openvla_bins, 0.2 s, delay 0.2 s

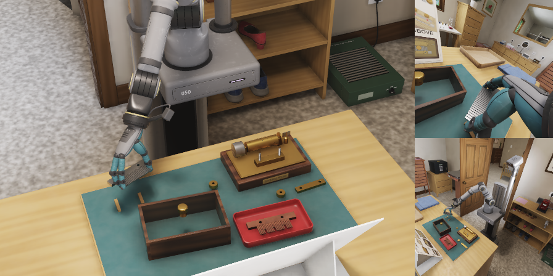R -168 88 1623, 26 89 37, -73 43 -53, 72, tips 12 -1 105, 20 85 105, 5 82 105. Base. Camera 1221, -3 -76 -65

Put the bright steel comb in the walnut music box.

132 126 132 130 117 119 182 128 128 128 128 128 128 128 128 128 128 128 128
